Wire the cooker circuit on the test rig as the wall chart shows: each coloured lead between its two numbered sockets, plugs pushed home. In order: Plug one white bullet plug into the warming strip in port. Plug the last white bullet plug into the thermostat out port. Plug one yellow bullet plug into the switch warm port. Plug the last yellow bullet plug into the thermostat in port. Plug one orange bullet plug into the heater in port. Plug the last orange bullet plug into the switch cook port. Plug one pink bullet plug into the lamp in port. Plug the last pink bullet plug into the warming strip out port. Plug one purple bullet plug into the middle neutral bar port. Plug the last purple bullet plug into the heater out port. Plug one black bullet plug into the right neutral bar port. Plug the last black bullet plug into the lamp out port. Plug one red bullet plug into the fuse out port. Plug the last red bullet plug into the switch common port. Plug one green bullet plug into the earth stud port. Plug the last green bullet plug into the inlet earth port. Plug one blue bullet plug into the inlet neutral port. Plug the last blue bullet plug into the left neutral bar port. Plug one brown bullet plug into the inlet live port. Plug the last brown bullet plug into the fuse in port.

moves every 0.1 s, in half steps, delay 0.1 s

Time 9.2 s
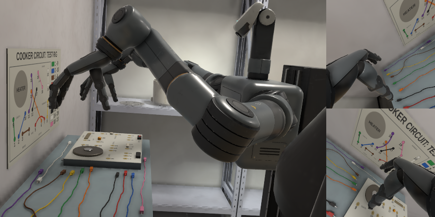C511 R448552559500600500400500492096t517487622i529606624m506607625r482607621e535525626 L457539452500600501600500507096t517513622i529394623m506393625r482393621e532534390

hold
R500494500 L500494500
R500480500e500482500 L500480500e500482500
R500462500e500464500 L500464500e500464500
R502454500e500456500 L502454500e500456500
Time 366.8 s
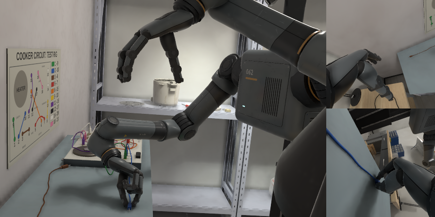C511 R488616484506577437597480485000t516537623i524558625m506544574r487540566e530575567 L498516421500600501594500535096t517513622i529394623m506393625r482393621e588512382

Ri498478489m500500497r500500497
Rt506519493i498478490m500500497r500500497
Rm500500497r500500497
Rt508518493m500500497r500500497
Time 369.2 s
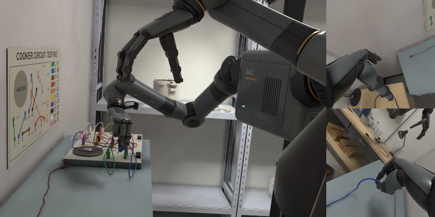C511 R475586530501596472532473409000t515538623i524556624m506545563r486543556e541568597 L498516421500600501594500535096t517513622i529394623m506393625r482393621e588512382

R478494576509548477500t507515495i499484493
R480496575507548477500t506509497i499490496
R480498575507548475500t505508498
R478498576507548475500
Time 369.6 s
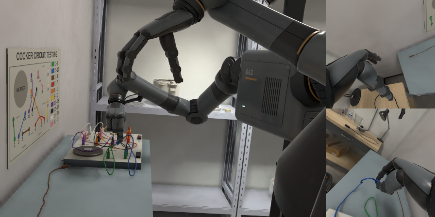C511 R470584544509597477498477403000t516537623i524557624m506545563r486543556e546565604 L498517421500600501594500535096t517513622i529394623m506393625r482393621e588512382

R478500576505546475500t503510497i499490496
R480504577505548477500i499491497
R480506579505548477500
R480508579503548475500
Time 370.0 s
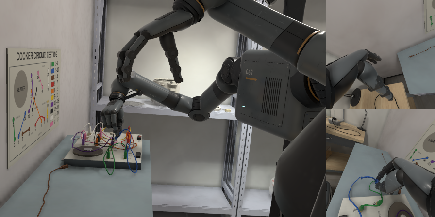C511 R465584563520595476455487412000t517536623i524557624m506545563r486543556e549563608 L498517421500600501594500535096t517513622i529394623m506393625r482393621e588512382

R480510577501548476500
R480516577499550478500
R482524575499550478500
R485530571497548478500t503511497i499489496
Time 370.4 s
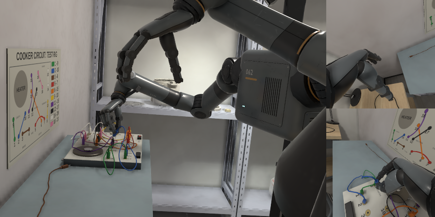C511 R461587580527590467425499434000t517536623i524557625m506545563r486543556e552561611 L498516421500600501594500535096t517513622i529394623m506393625r482393621e588512382

R488542558497546480500t503514496i499487495
R490552544498540484500t503516494i499485493
R495552525499524492500t504518493i499483492
R499542510t504520492i498481491
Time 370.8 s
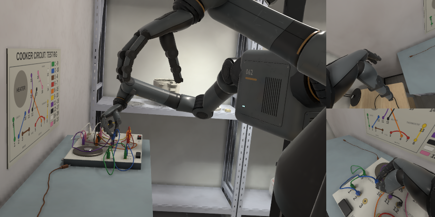C511 R458594591528586457409509460000t516536623i524557625m506545563r486543556e554561611 L498516421500600501594500535096t517513622i529394623m506393625r482393621e588512382

R500524502t505518493i499483492
R500510500t504510497i499489496
Rt505509498i499491497
hold
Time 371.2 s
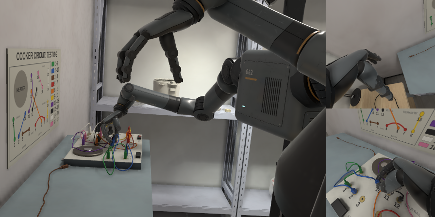C511 R458602594527585455407511466000t515537623i524556624m506545563r486543556e554563610 L498517421500600501594500535096t517513622i529394623m506393625r482393621e588512382

hold
hold
hold
R498496500502500498500
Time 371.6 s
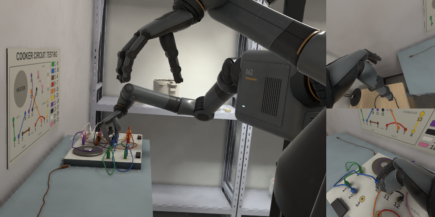C511 R458602594527585455407511466000t517536624i524557625m506545563r486543556e554563610 L498516421500600501594500535096t517513622i529394623m506393625r482393621e588512382

R496492499504500497500
R494490499504500499500
R492490497504500501500
R488492498
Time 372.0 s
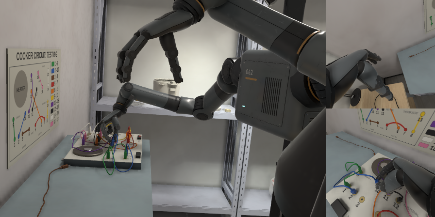C511 R457601594528586456407513466000t517536624i524557625m506545563r486543556e553562610 L498517421500600501594500535096t517513622i529394623m506393625r482393621e588512382

R485494496
R485502496
R488510498t502510497
R492514499
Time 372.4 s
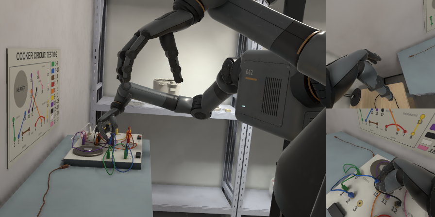C511 R454600593527586457407513466000t517536624i524557625m506545563r486543556e551562610 L498516421500600501594500535096t517513622i529394623m506393625r482393621e588512382

R498514500
R504510499
R506506501
R510502503
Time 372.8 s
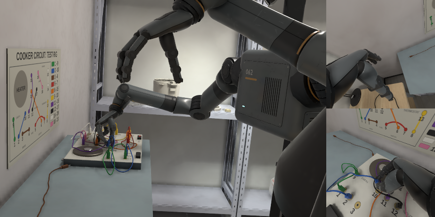C511 R453602593527586457407513466000t516536623i524557625m506545563r486543556e550562609 L498517421500600501594500535096t517513622i529394623m506393625r482393621e588512382

R512500502
R514500502
R512500502
R510500503
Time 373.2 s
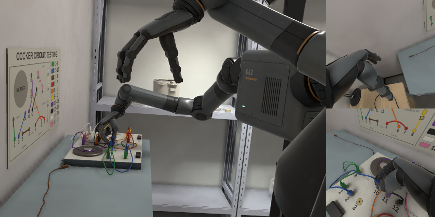C511 R455603593527586457407512466000t516536623i524557625m506545563r486543556e552563610 L498517421500600501594500535096t517513622i529394623m506393625r482393621e588512382

R506500501
R504500499
hold
R502500500
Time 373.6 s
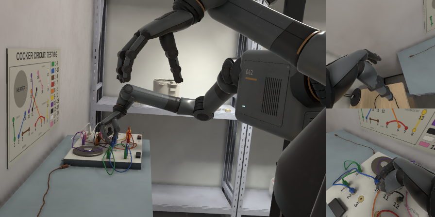C511 R457603594527586457407512466000t516536623i524557625m506545563r486543556e554563610 L498516421500600501594500535096t517513622i529394623m506393625r482393621e588512382

hold
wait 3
R500500500501500496500
R498500502
R498502502502500498500
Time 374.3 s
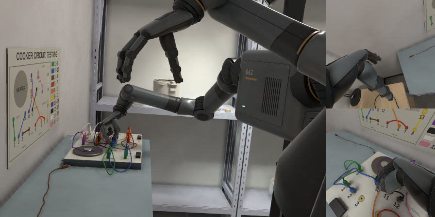C511 R457603594528586458407514466000t516536623i524557625m506545563r486543556e554563610 L498516421500600501594500535096t517513622i529394623m506393625r482393621e588512382

R500504500
R500508500
R500510500
hold
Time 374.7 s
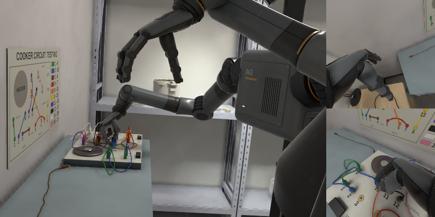C511 R457604594529586458407515466000t516536623i524557625m506545563r486543556e553562610 L498517421500600501594500535096t517513622i529394623m506393625r482393621e588512382

Rt502512496i499488495
Rt502514495i499486494
Rt503516494i499484493
Rt504520493i499481492
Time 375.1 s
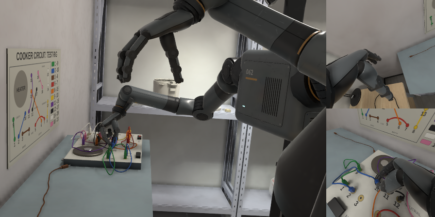C511 R457604594529586458407515466000t515537623i524557624m506545563r486543556e553563610 L498516421500600501594500535096t517513622i529394623m506393625r482393621e588512382

R497504505502500500500t504522491i498479490
R493504509t505522491i498478490
R491506511502500500500
R493506509
